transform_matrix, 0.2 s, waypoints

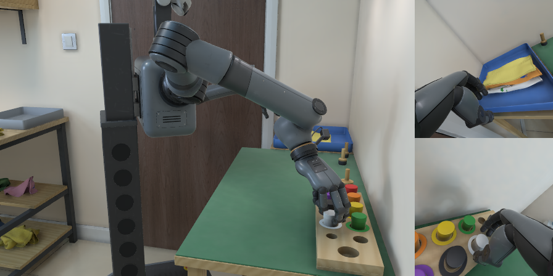R 337 -585 817, 16 -1 -99, 6 -100 2, 46, tips 17 16 124, 26 78 125, 6 78 124, -13 40 66. L 571 244 876, 17 -1 -99, -99 4 -17, 37, tips 17 -20 124, 26 -73 125, 6 -73 125, -15 -73 121. Base. Camera -157 -1297 1220, 26 93 -26, 96 -27 -1
right matrix: 0.985 0.056 0.160 0.337 0.059 -0.998 -0.014 -0.585 0.159 0.024 -0.987 0.817; gripper: 0.046; thumb: 0.017 0.016 0.124; index: 0.026 0.078 0.125; middle: 0.006 0.078 0.124; ring: -0.013 0.040 0.066
left matrix: -0.043 -0.985 0.165 0.571 -0.999 0.042 -0.005 0.244 -0.002 -0.166 -0.986 0.876; gripper: 0.037; thumb: 0.017 -0.020 0.124; index: 0.026 -0.073 0.125; middle: 0.006 -0.073 0.125; ring: -0.015 -0.073 0.121
base: 0.000 0.000 0.000

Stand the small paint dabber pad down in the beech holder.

right matrix: 0.986 0.048 0.162 0.337 0.051 -0.999 -0.016 -0.584 0.161 0.024 -0.987 0.822; thumb: 0.016 0.015 0.124; index: 0.027 0.078 0.125
left matrix: -0.050 -0.985 0.165 0.571 -0.999 0.050 -0.005 0.244 -0.003 -0.166 -0.986 0.876; middle: 0.006 -0.074 0.125
base: 0.000 0.000 0.001
